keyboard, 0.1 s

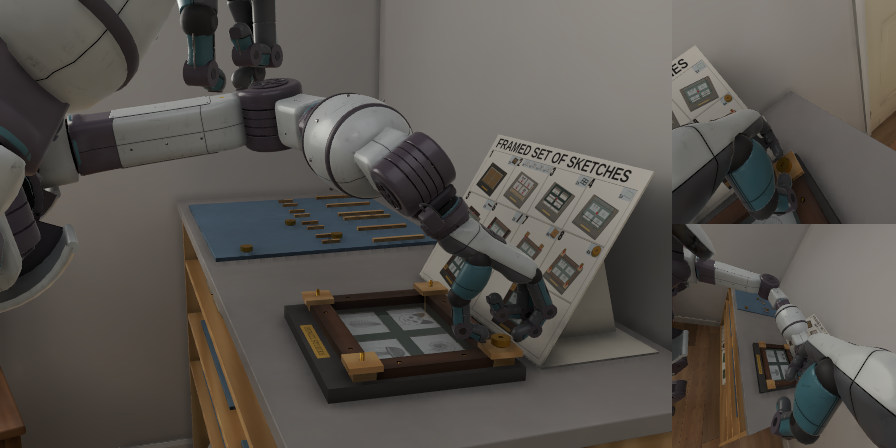R -96 44 682, 0 100 0, 38 0 93, 16, tips 24 32 133, 26 84 135, 8 55 93. L 217 381 899, 1 100 -1, -99 1 -11, 17, tips 24 -32 134, 25 -84 135, 9 -55 93. Base. Camera 427, 0 24 97, 100 0 0

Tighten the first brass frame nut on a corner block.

L> a1 f1 q9 x4 thumb 0 -2 0 index 1 3 0
